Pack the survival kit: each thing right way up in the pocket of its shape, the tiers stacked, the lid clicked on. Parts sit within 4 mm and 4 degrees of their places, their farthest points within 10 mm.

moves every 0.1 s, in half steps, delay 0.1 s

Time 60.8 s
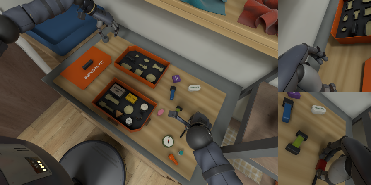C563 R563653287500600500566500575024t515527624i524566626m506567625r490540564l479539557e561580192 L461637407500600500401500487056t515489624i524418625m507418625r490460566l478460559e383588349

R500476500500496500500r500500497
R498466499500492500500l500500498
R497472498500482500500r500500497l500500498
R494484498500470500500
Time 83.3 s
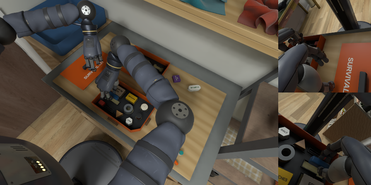C563 R474644316501600499445500416013t515533624i524560626m506561625r490542556l478542551e525589274 L449637355500600500489500599045t515484624i524423625m507423625r490460566l478461560e379590349

R500520500
hold
hold
R501500498
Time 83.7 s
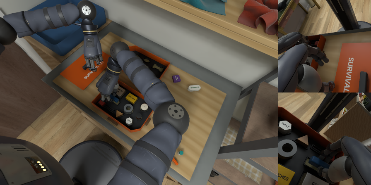C563 R474648316500600500445500417013t515533624i524560626m506561625r490542556l478542551e525590274 L449637355500600500489500599045t515484624i524423625m507423625r490460566l478461560e379589349

hold
R500508500499502502500
R500516500496504502500
R500516500496504502500
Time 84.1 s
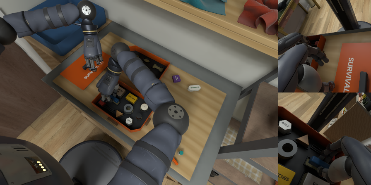C563 R474649316500600498444498417013t515533624i524560626m506561625r490542556l478542551e524591274 L449637355500600500489500599045t515484624i524423625m507423625r490460566l478461560e379590349

R500512500
R500510500
R500510500
hold
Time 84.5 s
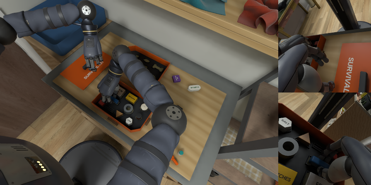C563 R474652316499600497443497418013t515533624i524560626m506561625r490542556l478542551e524593274 L449637355500600500489500599045t515484624i524423625m507423625r490460566l478461560e379589349

Rt502510497i498492497r500501499l500500499
hold
hold
R500500500t501506499i500497499m500498499 Lt500491500i500508500m500508500
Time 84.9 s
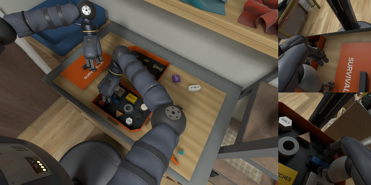C563 R474652316499600498443497418013t515532624i523559625m506560625r490543556l478542551e524593274 L449637355500600500489500599045t515484624i524423625m507423625r490460566l478461560e379590349

Rt500501500i501500500m500501500r500499501l500500501 Lt500488500i500512500m500512500
Rt500499500i500502500m500502500 Lt500488500i499512500m500512500
R501498498t500498500i500503500m500503500 L503500500t500497500i499502500m500501500
R501492498t500497500i500503500m500503500 L515508496503506500500t501493498i499503499m500503499r500500498l500499498
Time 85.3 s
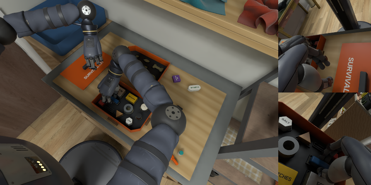C563 R474652316499600498443497418016t514531625i524562626m506563625r490542557l478542551e524593274 L449637355500600500489500599022t515472625i524435625m507435625r490460566l478461560e379590349

R500482500e503484502 L531514495507512500500t500501500i500501500m500501500r500500501l501500500
R500464500t500499500i500503500m500501500r500499502l501498502 L552510494512520501500t500496499i500504499m500504499r500500499l501500500
R502446497i500502500r500499506l501499503 L569504491514526501500t500494499i500504499m500504499r500500498l500500498
R511432488500506500500t501500500i500501500l501497504 L576500489516528499500t500501500i500499500m500501500r500500501l500500501
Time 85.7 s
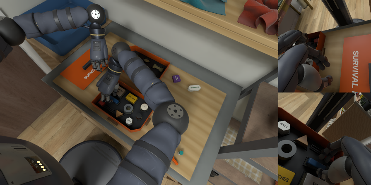C563 R474645316499600498443498418021t514529625i524565626m506565625r490541559l478540553e525589274 L460639354500600507503493600016t515468623i523438624m507437624r490460565l479461559e392590349

R525428476500512500500l500499505 L577496490517530497500t500498500i500501500m500501500r499500500l500500499
R547452453500522500500r500500502e572476443 L577496490517530497500t500502501i500498501m500499501r500500502l500500501
R567480433500532500500r500500502l500501503e590488415 L577496490515530496500t500496500i500501500m500501500r500500499l500500499
R576496424500538500500r500500502l501500502e591498396 L578496488516530495500t500502501i500500501m500499501r500500501l500500501
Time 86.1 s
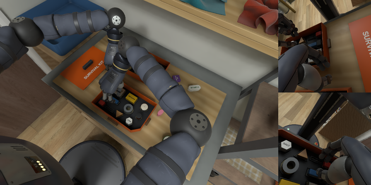C563 R484634307499600498430498428021t515529625i524565626m506565625r490541563l478539558e540584262 L477639352505598518525481595015t515468624i523437625m507438625r490460565l478461559e410587345

R576500424500538500500r500500502e582500389 L576496489516530495500
R573500425500536500500r500500502e570498385 L572500491515528493500m500499500
R572498426500536500500e558496381 L566504491513526492500t500501500
R573500427500538500500e547496376 L549508494511520496500
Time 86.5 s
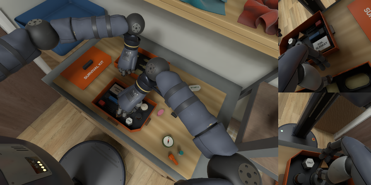C563 R500634290499600500413499451021t515529625i524565626m506565625r490541566l479539559e556583236 L494639350514595527544469584017t515469625i523437626m507437625r490460566l478461560e426584339

R575500426498538499500e535492374 L532510497507514498500
R575500426498536499500e524490373 L516508499
R573500427501536498500e511488377 L503502500501502498500
R568502431501536498500
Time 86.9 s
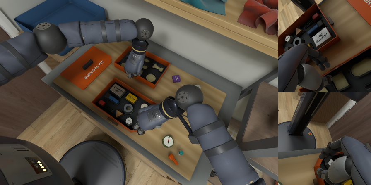C563 R517634274500600500402500478021t515529625i524565626m506565625r490541566l479539559e562581208 L498640350517594529549466580017t515469624i523437626m507437625r490460566l478461560e430584336

R562506436498532499500
R546512454498522499500
R529516474500512500500
R513512489500506500500
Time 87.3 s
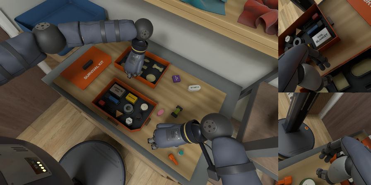C563 R528636263500600500400500496021t515529625i524565626m506565625r490541566l479539559e560580191 L498640350517594529549466580017t515469624i523437626m507437625r490460566l478461560e430584336

R502504497498502499500
hold
hold
L501512498
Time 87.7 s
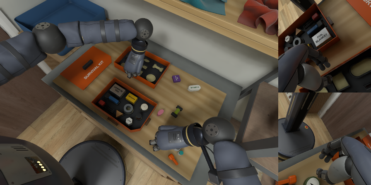C563 R528637262500600500400500497021t515529625i524565626m506565625r490541566l479539559e560580190 L498640350518594529549466580017t515469624i523437626m507437625r490460566l478461560e430584336

L500524497
L498532499
L500534500
L500532500
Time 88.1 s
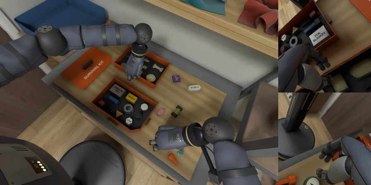C563 R528637263500600500400500497021t515529625i524565626m506565625r490541566l479539559e560580190 L498647350517594529549466580017t515469624i523437626m507437625r490460566l478461560e430587335

L498528499
hold
L500504500
hold
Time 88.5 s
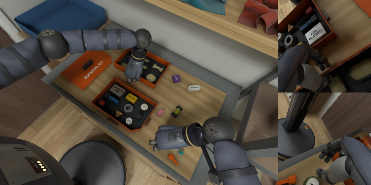C563 R528637263500600500400500497021t515529625i524565626m506565625r490541566l479539559e560580190 L498650350517594529549466580017t515469624i523437626m507437625r490460566l478461560e430589335

hold
R507514510500512500500t500496500i500503500m500504501 Lt500496500i500505500m500504500
R515526521500524500500t500488500i500512500m500512501 L500502500t500495500i500506500
R518526526500530500500m500512500 Lt500495500i500507499m500505500
R520518530500534500500 L500502500t500495500i500507499m500505500
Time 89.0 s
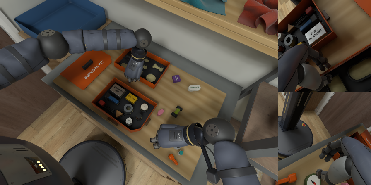C563 R530640266500600499400500509035t515522625i524572626m506572626r490541566l479539559e560582190 L498651350517594529549466580010t515466624i523442626m507440625r490460566l478461560e431589335

R522510531500536500500 L498502499t500496500i500506500m500505500
R522506531501536498500 Lt500496500i500499500m500505500
R522506531501536498500 L500500500t500500499i500498500m500505500
R522504531502538501500 Lt500494498i499504499m500502499
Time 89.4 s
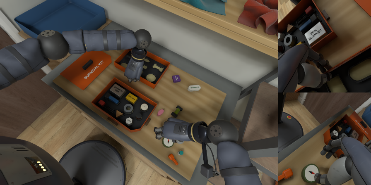C563 R535643273500600499407501536045t515517625i524577626m506577625r490541566l479539559e560582190 L498651350518594529549466580002t515463625i524446626m507446625r490460566l478461560e430590335

R521504533502538501500e500496500 Lt501484494i498510497m499505496r500500497l501500498
R522502531501536498500e502490501 Lt503475490i497514495m499509494
R522502531501536498500e500496503 Lt503474489i497513494m499510494r500500497l501499497e499494502
R522500531500536500500 Lt503475489r500500497l501500497
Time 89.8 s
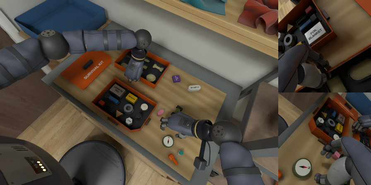C563 R540644280500600500421500561045t515517625i524577626m506577625r490541566l479539559e560581191 L498651350517594529549466580000t515461624i523447626m507447624r490460564l479461558e431589335

R520500530500536500500 L500500500501500498500r500500497
R522502531501536498500 Lr500500497l500500498
R522502531501536498500 Lr500500497l500500498
R522500531500536500500
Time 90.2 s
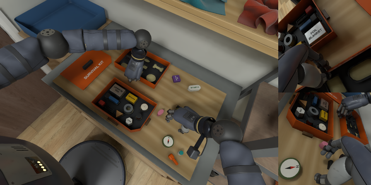C563 R545644287500600500441500580045t515517625i524577626m506577625r490541566l479539559e560582192 L498651350518594529549466580000t515461624i523448625m507447624r490460560l479461555e430589335

R522500531500536500500 L500496500r500499497l500499498
R519500531501536498500 L500492500
R520498530501536498500 L500488500
R520498530500536500500 L500482500r500499499l500499498
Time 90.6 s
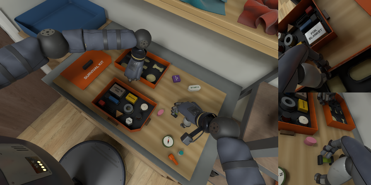C563 R550644294500600500465500594045t515517625i524577626m506577625r490541566l479539559e561582195 L498650350518594529549466580000t515461624i523447625m507447624r490459558l478460553e430588335

R522500531500538500500 L500472500
R522500531500538500500e503492522 L500464500
R522498531501536498500 L498450499r500499499
R519498531501536498500 L500442497501498498500
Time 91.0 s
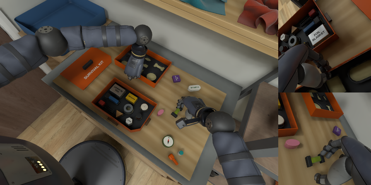C563 R555644301500600500493500600045t515517625i524577626m506577625r490541566l479539559e562581200 L498644350518594529549466580000t515461624i523447625m507446624r490458557l478459551e430585336

R520500530500538500500 L506450485501486498500
R522498531500538500500 L513466469503472500500
R522498531500536500500 L518478466503464500500
R520498530500536500500 L520488465501462498500
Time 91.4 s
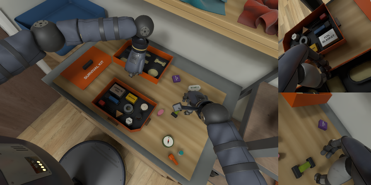C563 R560644308500600500521500598045t515517625i524577626m506577625r490541566l479539559e562581206 L500635345513594532537466586000t515461624i523447625m507446624r490458556l478459551e430582336

R520500530501536498500 L519494467500462500500e508496496
R522500531501536498500 L521494468500462500500
R522500531500538500500 L521492471501462498500
R520498530500538500500e496498546 L520496473501464498500
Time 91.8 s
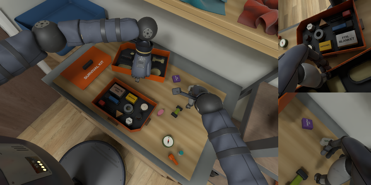C563 R565644315500600500547500588045t515517625i524577626m506577625r490541566l479539559e561583215 L504633338503594533510466594000t515461624i523447625m507446624r490458556l478459551e432582335

R520500530500536500500 L521496475503464500500
R521498533500536500500 L519496477503462500500
R519500531500536497500 L520496480501462498500
R520500530500536497500 L519498481501462498500
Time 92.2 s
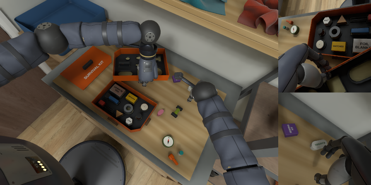C563 R569644322499600500570501571045t515517625i524577626m506577625r490541566l479539559e559583226 L508633333494594533482466592000t515461624i523447625m507446624r490458556l478459551e433583334

R522500531500536500500 L519498484503462500500
R522500531500536500500 L518498486502462501500e508492496
R520502530500536500500 L518498486502464501500
R522500531501536498500 L517498490503464500500
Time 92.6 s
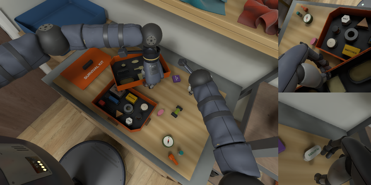C563 R574645329499600500587501549045t515517625i524577626m506577625r490541566l479539559e555585238 L512633330484594530457466583000t515461624i523447625m507446624r490458556l478459551e435582333

R521502533500536497500 L516498492501462498500
R519504531498536499500 L513498492500462500500
R515508526500532500500e467500555 L511498496502462501500
R513510519501524498500 L511496496502462501500
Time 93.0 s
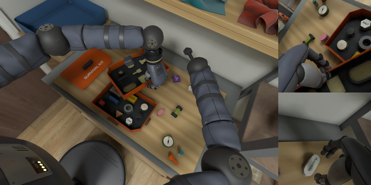C563 R579645336499600499597501523045t515517625i524577626m506577625r490541566l479539559e548586251 L515633328476594524434466567000t515461624i523447625m507446624r490458556l478459551e435582333

R508504509501514498500 L510496497502462501500
R502500501 L508498499502464501500
L506498502502464501500
L504498501502462501500e495488504
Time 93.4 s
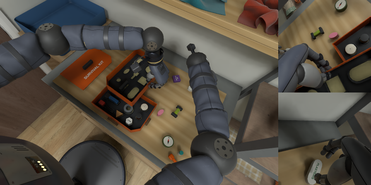C563 R581646338500600500599500514045t515517625i524577626m506577625r490541566l479539559e546586254 L517633327470594517418466546000t515461624i523447625m507446624r490458556l478459551e434582333

L502498501502462501500
L499496502502462501500
L498496503500462500500
L496498505500462500500
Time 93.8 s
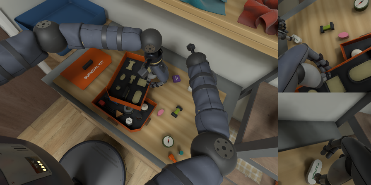C563 R580646338500600500599500514045t515517625i524577626m506577625r490541566l479539559e546586254 L518633328467594508408466520000t515461624i523447625m507446624r490458556l478459551e432580335

L494498505500462503500
L492498504500462503500
L488498503500464503500
L486498505500464503500e484490508
